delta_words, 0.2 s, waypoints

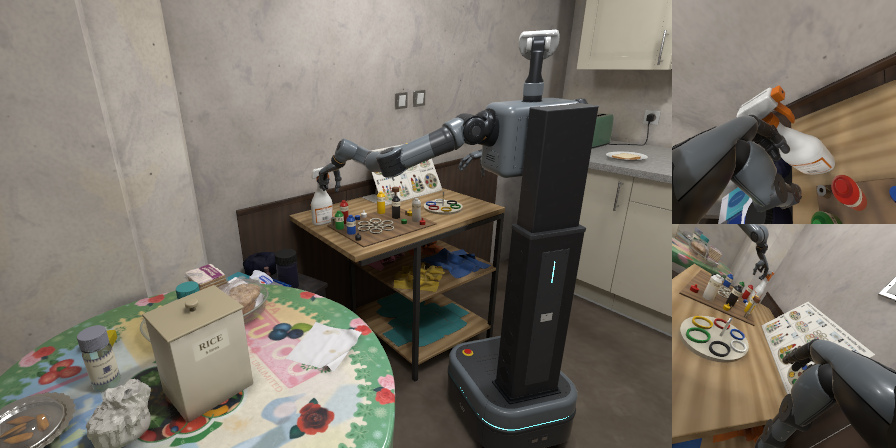R 689 627 2229, -29 96 1, -96 -29 6, 96, tips 17 -13 122, 29 106 123, 6 107 125, -18 107 121. L -54 575 1886, -1 100 1, 81 1 -58, 45, tips 17 -16 123, 26 -77 124, 6 -78 124, -13 -40 67. Base. Camera 762, -2 37 93, 100 5 0

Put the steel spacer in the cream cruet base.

R right 0 tipaway 0 close 1t500500501i500500500m500500500r500500500 L left 1 down 27 near 1 close 9t501490499i500504500m500504500r500500498 B500500500
